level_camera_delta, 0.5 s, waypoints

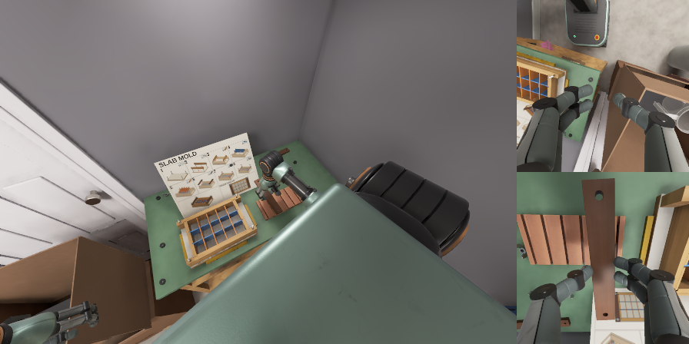R 45 722 406, -1 100 0, -86 -1 -51, 28, tips 0 -22 144, 12 23 146, -12 22 146. L -420 545 -50, 10 99 8, -76 13 -64, 28, tips 0 23 145, 12 -22 146, -12 -22 146. Base. Camera 1687, 0 80 60, 100 0 0

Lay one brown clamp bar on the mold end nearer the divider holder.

R400479436499505501485t500519493i500485495m500485495 L500500500500500500499t500500500i500500500m500500500 B500500500
